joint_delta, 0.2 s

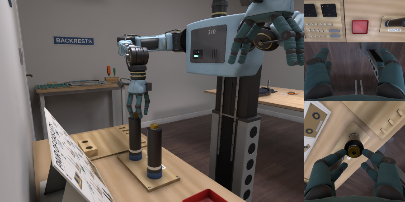R joints 87 30 -100 108 84 -80 -140, 408 -58 201, 0 0 -100, -78 -63 0, 34, tips 19 -25 131, 19 25 131, -19 25 131, -19 -25 131. L joints -38 87 67 126 106 -115 127, 321 372 412, 0 0 -100, 0 -100 0, 112, tips 19 66 131, 19 -66 131, -19 -66 131, -19 66 131. Torso joints 775. Base. Camera 758 632 416, -50 -84 -21, -86 51 0

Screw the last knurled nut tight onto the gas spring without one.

R511510488515504508284499t500500500i500500500m500500500r500500500 L499499499500499501499500 B500500500
